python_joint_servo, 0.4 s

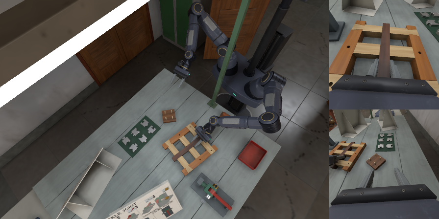R joints 72 39 71 128 43 -25 81, 506 -245 180, 79 21 -57, 26 -97 0, 60. L joints 25 69 37 95 33 -45 104, 656 148 24, 78 -1 -63, -1 -100 0, 30. Torso joints 574. Base. Camera 953 365 1251, -21 -41 -89, -80 60 -8
right.servo_j([1.258, 0.680, 1.240, 2.241, 0.759, -0.437, 1.419])
right.gripper.move(0.060)
left.servo_j([0.429, 1.202, 0.638, 1.663, 0.582, -0.793, 1.818])
left.gripper.move(0.030)
torso.move(0.574)
base.move(0.000, 0.000, 0.000)

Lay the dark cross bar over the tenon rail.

right.servo_j([1.258, 0.679, 1.241, 2.241, 0.759, -0.436, 1.419])
left.servo_j([0.428, 1.204, 0.637, 1.660, 0.582, -0.792, 1.817])
left.gripper.move(0.046)
